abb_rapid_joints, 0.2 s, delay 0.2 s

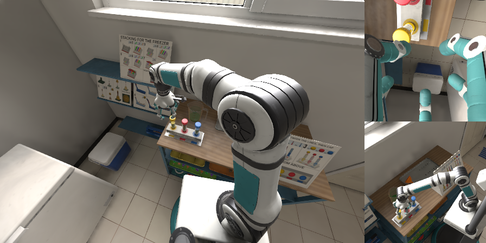R joints -43 18 95 -2 65 -80, 467 363 298, 5 0 -100, -55 83 -3, 70, tips 0 -43 146, 41 -13 147, 25 35 147, -25 35 146, -54 -18 147. Torso joints 740. Base. Camera 16 201 818, 60 10 -79, 16 -99 0
MoveAbsJ [-42.6,17.9,94.9,-2.4,65.0,-80.1], vmax, fine, tool0;
g_MoveTo 69.8;
Set_thumb [0.0,-42.6,146.3];
Set_index [40.6,-13.4,146.6];
Set_middle [25.0,35.0,146.8];
Set_ring [-25.0,35.1,146.4];
Set_little [-53.8,-17.6,146.6];
Set_torso [739.6];
Set_base [0.0,0.0,0.0];

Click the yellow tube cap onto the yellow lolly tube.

Stop;
